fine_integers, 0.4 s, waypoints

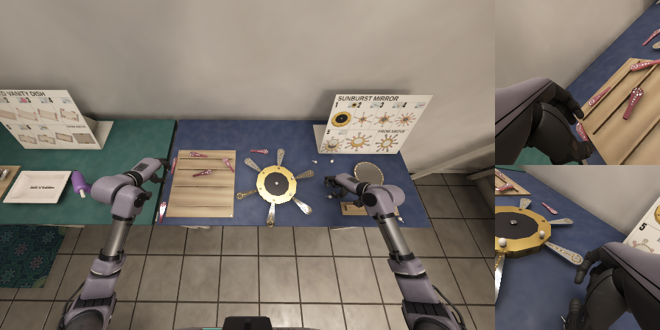R 426 -376 49, -10 24 -97, 94 33 -2, 10, tips 16 29 109, 22 65 109, 5 44 75, -11 40 66, -27 38 60. L 472 351 134, 14 -4 -99, -96 26 -14, 34, tips 15 -22 125, 23 -72 125, 5 -71 125, -11 -40 66, -27 -38 59. Base. Head 0 66. Camera 220 0 786, 41 0 -91, 0 -100 0
42550,-37563,4928,-16837,-23779,-1993,1034,1570,2877,10867,2250,6466,10945,500,4355,7479,-1130,4000,6588,-2710,3791,5972,47161,35077,13446,-18530,24199,-1731,3447,1500,-2217,12465,2271,-7180,12548,500,-7148,12519,-1127,-3966,6576,-2707,-3768,5900,0,0,0,9,11501

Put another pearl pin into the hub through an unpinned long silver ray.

40703,-41537,4551,-18049,-19578,-3335,1064,1569,2909,10816,2262,6438,10963,500,4424,7429,-1136,3999,6597,-2691,3802,5972,47157,35086,13446,-18529,24190,-1711,3453,1510,-2167,12467,2305,-7182,12547,500,-7154,12515,-1135,-3965,6585,-2744,-3803,5844,-2,1,1,5,11501
